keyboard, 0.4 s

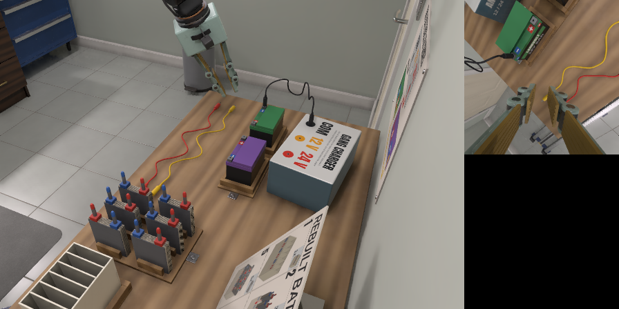R -4 583 1015, 36 92 16, -91 38 -13, 27. Base. Camera 715, 1 64 76, 100 -2 0

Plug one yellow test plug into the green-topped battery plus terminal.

> a1 f19 w18 i15 e19 j11 x1
